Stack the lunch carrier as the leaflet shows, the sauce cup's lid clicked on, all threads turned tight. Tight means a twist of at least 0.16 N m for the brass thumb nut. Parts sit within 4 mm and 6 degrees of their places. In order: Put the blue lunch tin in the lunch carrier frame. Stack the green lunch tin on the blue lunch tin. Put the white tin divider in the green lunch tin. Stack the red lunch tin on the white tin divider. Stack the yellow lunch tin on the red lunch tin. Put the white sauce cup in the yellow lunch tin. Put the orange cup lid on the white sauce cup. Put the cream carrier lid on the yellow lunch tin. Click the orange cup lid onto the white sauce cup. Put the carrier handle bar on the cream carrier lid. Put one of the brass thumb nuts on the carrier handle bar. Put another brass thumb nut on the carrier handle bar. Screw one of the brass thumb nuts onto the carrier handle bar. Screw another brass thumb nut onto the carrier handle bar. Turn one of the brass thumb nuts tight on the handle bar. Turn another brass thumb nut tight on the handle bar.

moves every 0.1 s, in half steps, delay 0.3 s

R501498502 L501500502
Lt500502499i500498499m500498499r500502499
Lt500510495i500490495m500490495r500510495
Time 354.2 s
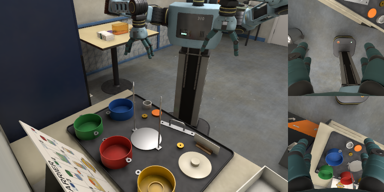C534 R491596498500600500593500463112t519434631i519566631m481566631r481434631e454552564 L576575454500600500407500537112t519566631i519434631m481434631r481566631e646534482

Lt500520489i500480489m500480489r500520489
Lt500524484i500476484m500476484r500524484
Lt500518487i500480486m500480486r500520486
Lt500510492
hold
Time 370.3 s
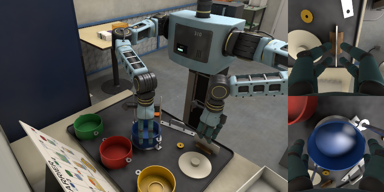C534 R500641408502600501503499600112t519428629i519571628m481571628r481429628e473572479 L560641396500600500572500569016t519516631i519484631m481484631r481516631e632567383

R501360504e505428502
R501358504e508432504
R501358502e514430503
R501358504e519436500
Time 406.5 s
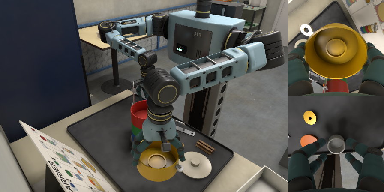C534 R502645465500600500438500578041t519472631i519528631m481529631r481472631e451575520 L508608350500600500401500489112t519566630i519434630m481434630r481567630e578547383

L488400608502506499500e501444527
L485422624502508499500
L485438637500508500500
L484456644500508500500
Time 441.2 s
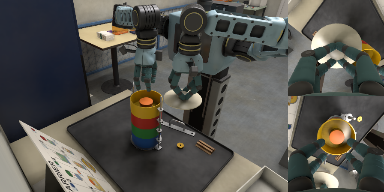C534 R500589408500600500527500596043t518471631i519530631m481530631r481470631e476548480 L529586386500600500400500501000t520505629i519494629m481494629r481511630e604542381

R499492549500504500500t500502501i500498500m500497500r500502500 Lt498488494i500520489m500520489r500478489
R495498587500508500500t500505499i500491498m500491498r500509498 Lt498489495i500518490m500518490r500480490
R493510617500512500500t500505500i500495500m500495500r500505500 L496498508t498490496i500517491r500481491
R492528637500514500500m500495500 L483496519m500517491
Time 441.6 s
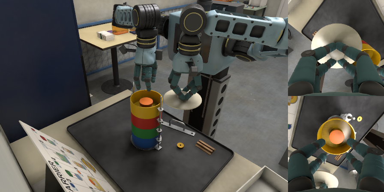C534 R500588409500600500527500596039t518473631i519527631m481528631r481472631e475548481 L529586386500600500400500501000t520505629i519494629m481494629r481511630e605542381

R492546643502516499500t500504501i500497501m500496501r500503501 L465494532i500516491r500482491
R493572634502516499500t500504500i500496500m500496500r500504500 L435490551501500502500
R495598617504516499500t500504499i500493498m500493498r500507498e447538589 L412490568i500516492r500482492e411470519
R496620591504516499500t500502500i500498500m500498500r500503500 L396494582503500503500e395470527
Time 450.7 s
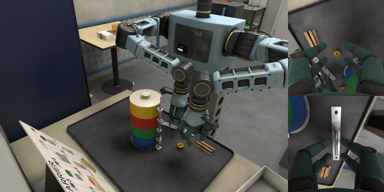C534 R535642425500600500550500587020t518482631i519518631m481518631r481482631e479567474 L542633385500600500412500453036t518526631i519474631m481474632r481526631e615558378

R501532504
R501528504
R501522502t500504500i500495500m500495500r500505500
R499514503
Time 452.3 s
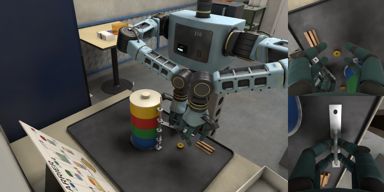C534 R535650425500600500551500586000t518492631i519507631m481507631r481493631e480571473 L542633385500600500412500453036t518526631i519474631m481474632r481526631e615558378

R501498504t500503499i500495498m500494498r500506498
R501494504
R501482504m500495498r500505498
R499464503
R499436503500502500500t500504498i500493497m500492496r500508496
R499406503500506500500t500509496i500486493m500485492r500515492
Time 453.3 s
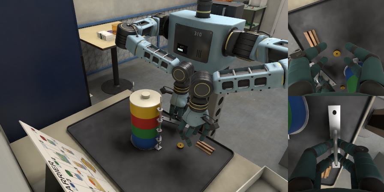C534 R535637425500600500553500585000t518495630i519503630m481504630r481496630e479565474 L542633385500600500412500453036t518526631i519474631m481474632r481526631e615558378

R468356488500514500500
R455360482500514500500
R443366476500514500500
R429376468500514500500
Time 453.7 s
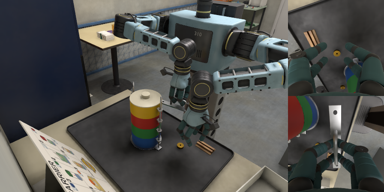C534 R532614424500600499559500581000t518495630i519503630m481504630r481496630e477555477 L542633385500600500412500453036t518526631i519474631m481474632r481526631e615558378

R416388462501514502500
R404400458501514502500
R396412454500514500500 L498508507
R389426453500514500500 L494524513
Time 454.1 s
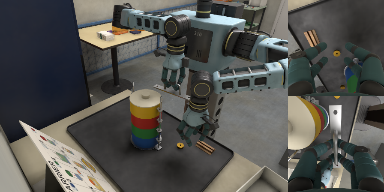C534 R520593418500600500566500575000t518495630i519503630m481504630r481496630e476547480 L542633385500600500412500453036t518526631i519474631m481474632r481526631e615558378

R402456457500512500500 L487546522
R425496469 L481568530
R455520482499506503500 L478578533
R478522493 L478576533
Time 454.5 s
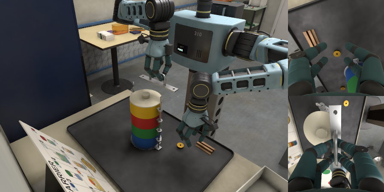C534 R504582410501600500571499570000t518495630i519503630m481504630r481496630e478544480 L541637387501600500412500453036t518526631i519474631m481474632r481526631e613559377

R491512499 L482560528e457514494
Le473506497
hold
L499504504
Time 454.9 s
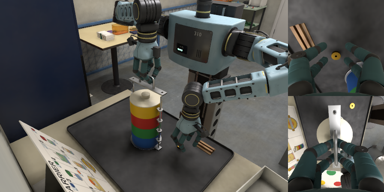C534 R500585408500600500572500569000t518495630i519503630m481504630r481496630e478545480 L538648391501600500412501453036t518526631i519474631m481474632r481526631e605562376

hold
hold
hold
R499498503501502502500
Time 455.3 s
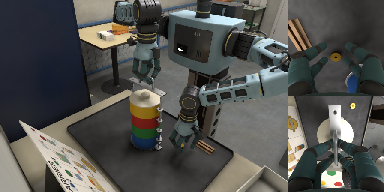C534 R500585408500600500572500569000t518495630i519503630m481504630r481496630e478545480 L537650392500600500412500453036t518526631i519474631m481474632r481526631e604562376

R499498503504504505500
R501500502
R501502502
R501510504
R499516504
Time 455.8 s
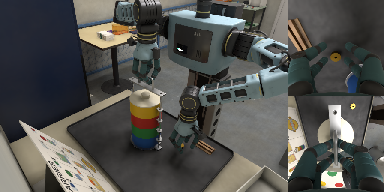C534 R500585408498600501573500568000t518495630i519503630m481504630r481496630e479545479 L537650392500600500412500453036t518526631i519474631m481474632r481526631e604562376

R499522504
R499524504
R501526504
R501524504
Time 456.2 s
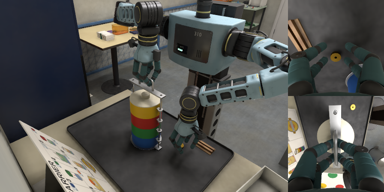C534 R500588408498600502574500568000t518495630i519503630m481504630r481496630e478546479 L537650392500600500412500453036t518526631i519474631m481474632r481526631e604562376

hold
R499508504
hold
hold
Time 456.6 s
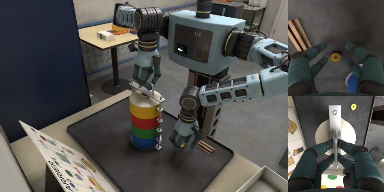C534 R500592408498600502574500568000t518495630i519503630m481504630r481496630e477548479 L537650392500600500412500453036t518526631i519474631m481474632r481526631e604562376

hold
R501502502t500507497i500489494m500488494r500512494
R501504502t500501500i500498499m500497499r500503499
Rt500492501i500509501m500508501r500492501
R499500504t500488501i500513501m500512500r500488500
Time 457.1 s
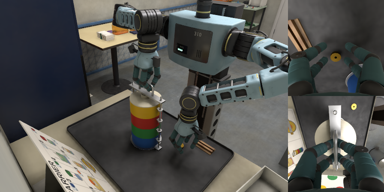C534 R500592408498600502574500568000t518495630i519503630m481504630r481496630e477548479 L537650392500600500412500453036t518526631i519474631m481474632r481526631e604562376

R499484504
R499466504m500507500r500493500
R501446504
R501440504
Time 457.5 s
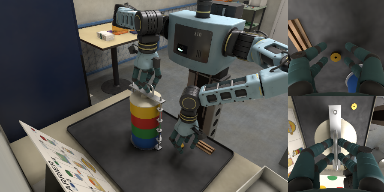C534 R500591408498600502574500568016t518484631i519515631m481515631r481485631e477548479 L537650392500600500412500453036t518526631i519474631m481474632r481526631e604562376

R501452504
hold
hold
hold
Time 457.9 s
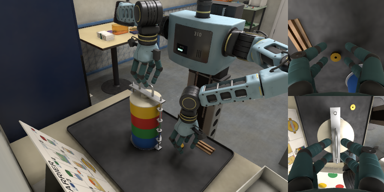C534 R500584408498600502574500568019t518483631i519517631m481517631r481483631e479545479 L537650392500600500412500453036t518526631i519474631m481474632r481526631e604562376

hold
hold
R499486520t500491500i500509500m500509500r500491500 L499508504
R496478542500502500500 L500516506500498500500
R490484580 L500520506
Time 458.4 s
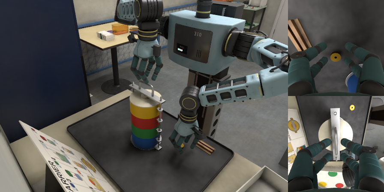C534 R500583408498600502574500568019t518483631i519517631m481517631r481483631e480544479 L537650392500600500412500453036t518526631i519474631m481474632r481526631e604562376

R487502611499504498500 L500520506t500495500i500505500m500506499r500495500
R484524633 L499516504e499518498
R485546641499504498500 Lt500495500i500505500m500506500r500495500e497512499
R487570634 Lt500496500i500505500m500505500r500495500
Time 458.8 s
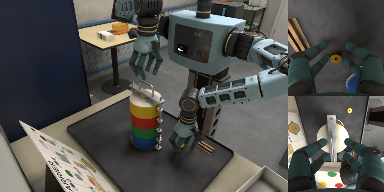C534 R499581417498600501574501567036t518474631i519526631m481526631r481475631e473543486 L537653392500600500412500452034t518525631i519475631m481475631r481525631e603563375

R490594620501504497500 L501502502t500496499i500505499m500505499r500495499
R493616598 Lt500493497i500511496m500511496r500489496
R495632574 Lt500490496i500516494m500517493r500482493
R497644552501502497500 L500498500t500491497i500515494m500518493r500481493
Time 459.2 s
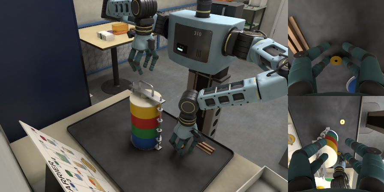C534 R496590437498600500575502566036t518474631i519526631m481526631r481474631e460547503 L537654393500600500412500452022t518519631i519481631m481480631r481521631e603564375

R500650534501504497500 L500490500r500482493
R501652521e488562508 L501472502t500508504i500488505m500500501r500499501
R501654510499504498500 L501448502500498500500t500509504
R502652506 L501416502500494500500m500501501
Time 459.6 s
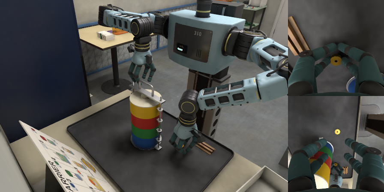C534 R495615447499600501577500564036t518474631i519526631m481526631r481474631e454557510 L537654393500600500412500452000t518510628i519495625m481481630r481519630e603564375

R501648504 L501386502500490500500m500503500r500497500
R501632504498502501500 L499366503500488500500e529454509
R501610504 L497354503500486500500m500504499r500496499e523450511
R501572504 L491348503500486500500e510448511
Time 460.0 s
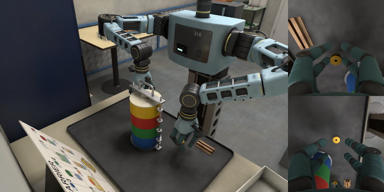C534 R495639447500600501578499563036t518474631i519526631m481526631r481474631e453567509 L537640392500600500414500449019t518518631i519482631m481480632r481520632e607561376

R501538504 L484346502501486497500e500446511
L473346501501486497500m500505499r500496499
L462350501501484497500m500505498r500495499
L449354501500484500500
